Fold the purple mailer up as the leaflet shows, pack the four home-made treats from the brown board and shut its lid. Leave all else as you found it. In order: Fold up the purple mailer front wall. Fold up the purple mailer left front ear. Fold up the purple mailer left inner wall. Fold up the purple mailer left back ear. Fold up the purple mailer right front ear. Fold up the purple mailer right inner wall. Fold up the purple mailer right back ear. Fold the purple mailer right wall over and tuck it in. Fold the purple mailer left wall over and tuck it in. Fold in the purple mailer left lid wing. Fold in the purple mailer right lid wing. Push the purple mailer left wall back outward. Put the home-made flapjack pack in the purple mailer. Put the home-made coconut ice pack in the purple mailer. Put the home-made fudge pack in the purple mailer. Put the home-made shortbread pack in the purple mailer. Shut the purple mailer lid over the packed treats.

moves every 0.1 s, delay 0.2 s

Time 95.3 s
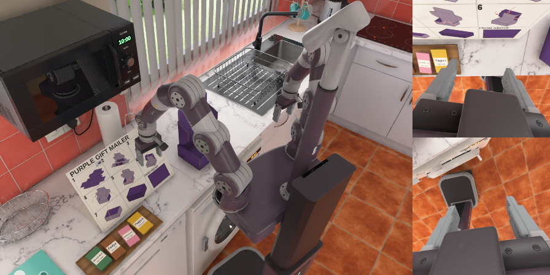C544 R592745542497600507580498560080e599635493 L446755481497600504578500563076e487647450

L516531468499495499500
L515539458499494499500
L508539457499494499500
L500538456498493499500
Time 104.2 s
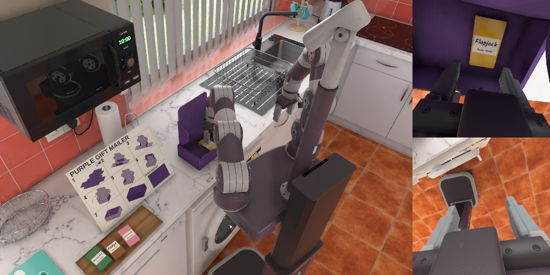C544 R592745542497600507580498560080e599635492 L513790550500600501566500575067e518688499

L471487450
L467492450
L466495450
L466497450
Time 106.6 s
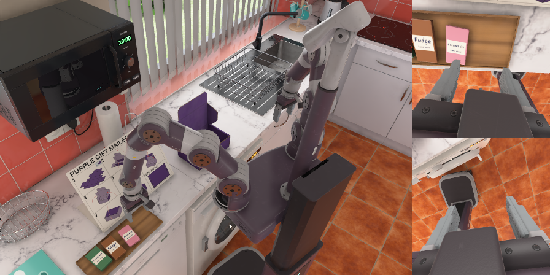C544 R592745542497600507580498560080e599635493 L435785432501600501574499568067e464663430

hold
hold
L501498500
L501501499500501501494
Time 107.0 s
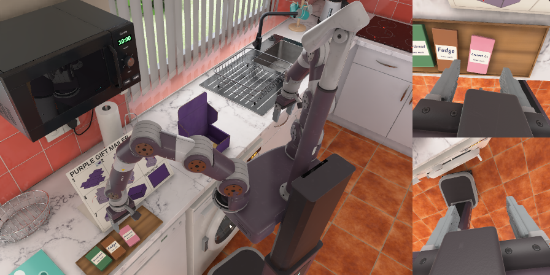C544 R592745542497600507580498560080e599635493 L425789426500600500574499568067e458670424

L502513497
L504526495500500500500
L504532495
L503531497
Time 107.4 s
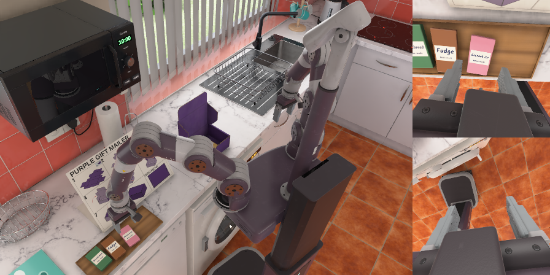C544 R592745542497600507580498560080e599635493 L426793425500600500574500567061e458672424

L501524499
L502517499
L502512500
L502509500
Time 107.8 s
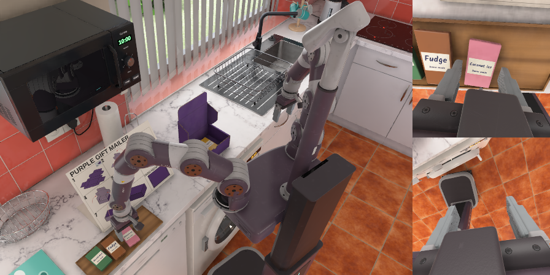C544 R592745542497600507580498560080e599635493 L426805424500600500574500567061e453682423

L501504500
hold
hold
L501499500500500500481
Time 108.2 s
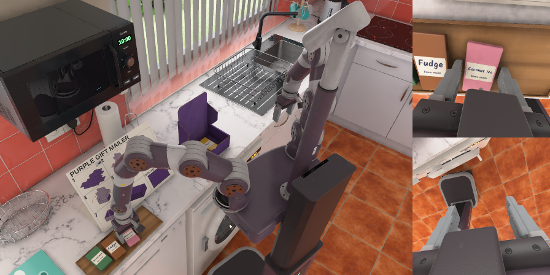C544 R592745542497600507580498560080e599635493 L426808424500600500574500567061e452685423

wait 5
L501499500500500500504
hold
hold
hold
hold
L502476500
L504455503
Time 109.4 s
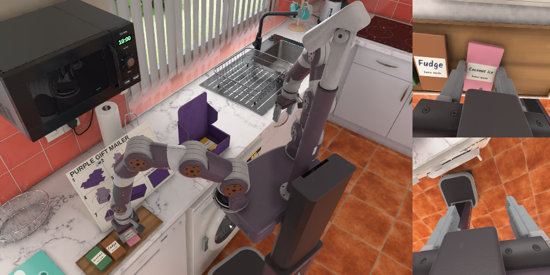C544 R592745542497600507580498560080e599635493 L426808424500600500574500567049e451685423

L512447511
L522454521
L530464529
L534474535
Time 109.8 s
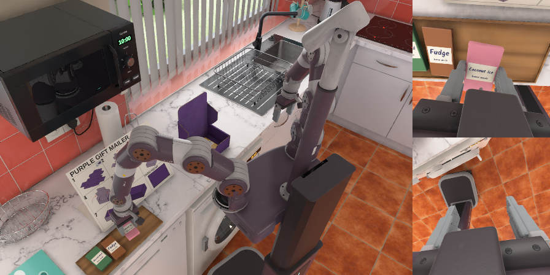C544 R592745542497600507580498560080e599635493 L428794426499600500574500567049e457673424

Re500501500 L537484539e519479527
L538492541
L538497542
L538498543
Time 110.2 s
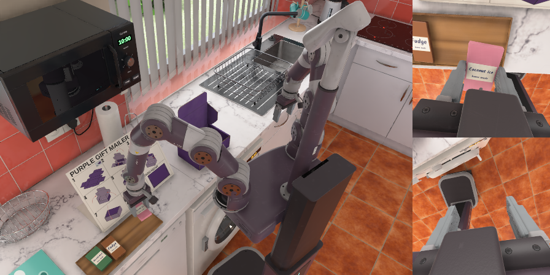C544 R592745542497600507580498560080e599636492 L441783440499600499574501567049e467661434

L537497544
L537497544
L537498544
L537498544
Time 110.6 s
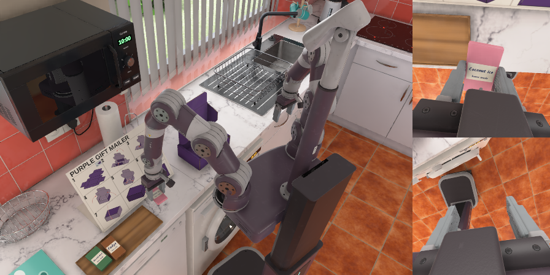C544 R592745542497600507580498560080e599636492 L455782458499600499574501567049e474658448

L536498545
L535498545
L535499545
L534499546
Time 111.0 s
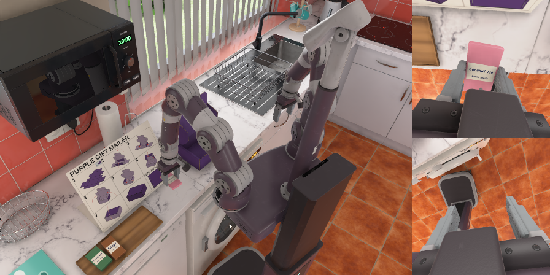C544 R592745542497600507580498560080e599636492 L469781477499600499574501567049e484657462

L534499546
L534498546
L533499546502499500500
L532499547504497500500
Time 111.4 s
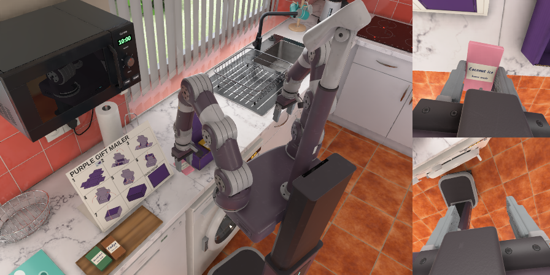C544 R592745542497600507580498560080e599636492 L482781496499600499574501567049e495659473

L530501549506495500500
L528502550507494500500
L527504550506495500500
L527505549503496500500
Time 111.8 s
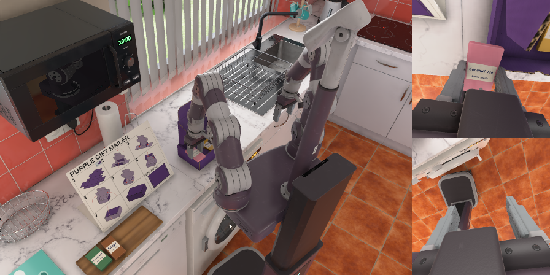C544 R592745542497600507580498560080e599636492 L494781516498600503571499570049e505663482

L527506549500498500500
L527509547498499499500
L524514545497500498500
L519521542496500498500
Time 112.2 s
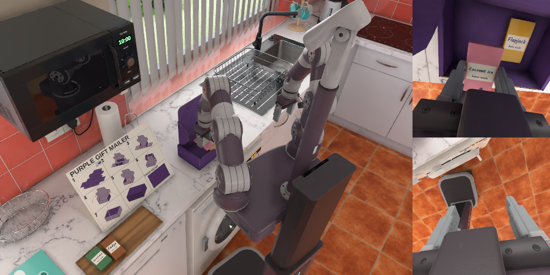C544 R592745542497600507580498560080e599636492 L504784537497600505567498574049e513672491

L508532530
L498539515500500499500
L495534505
L497524501
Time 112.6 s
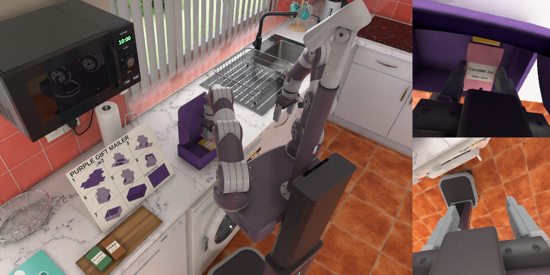C544 R592745542497600507580498560080e599636492 L511793554499600499567501574049e516693500

L499516499
L500511499
L500506499
hold
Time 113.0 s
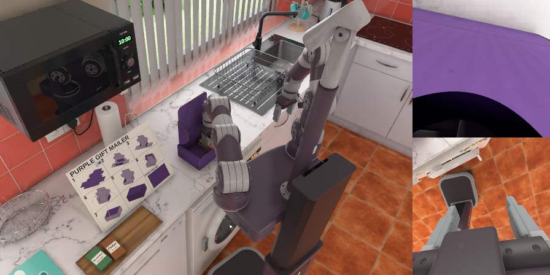C544 R592745542497600507580498560080e599636492 L510805556500600500567500574049e515704502

hold
L500501499500500500510
hold
hold
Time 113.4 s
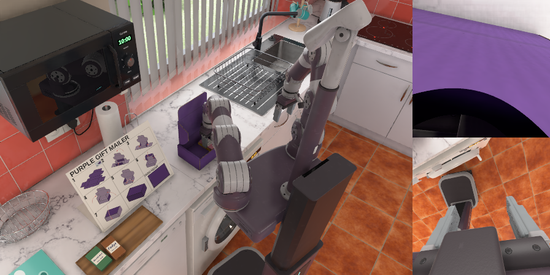C544 R592745542497600507580498560080e599636492 L510806556500600500567500574049e515705502

hold
L500494498
L499485498
L500471496
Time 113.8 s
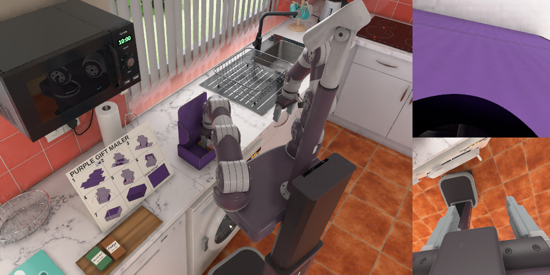C544 R592745542497600507580498560080e599636492 L510806556500600500567500574059e515705502

L502457491
L501453481
L497460467
L489472456
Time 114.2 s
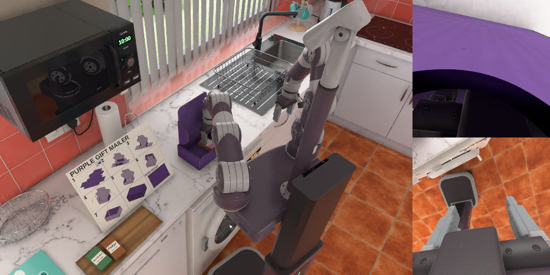C544 R592745542497600507580498560080e599636492 L510796555500600500567500574059e516695500

L481483450
L475490448
L472494448
L471495448
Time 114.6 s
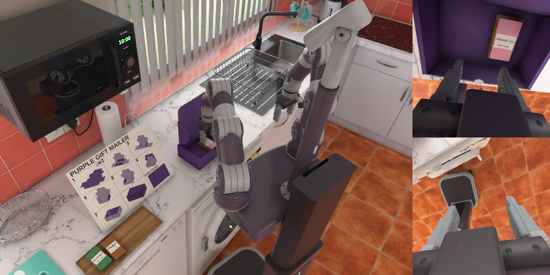C544 R592745542497600507580498560080e599636492 L507783539500600501567499574059e513674492

L470496448
L469497449
L467499450
Re500501500 L466500451e474489483
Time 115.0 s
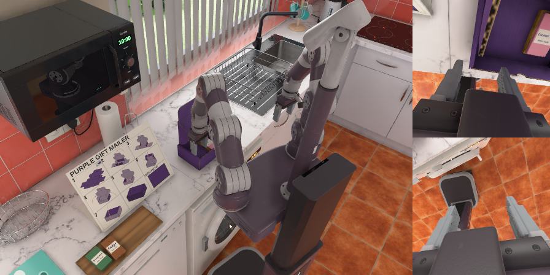C544 R592745542497600507580498560080e599636492 L496781518500600501567499574059e506664482

L466500451
L466500452
L465501452
L465501452499500501504
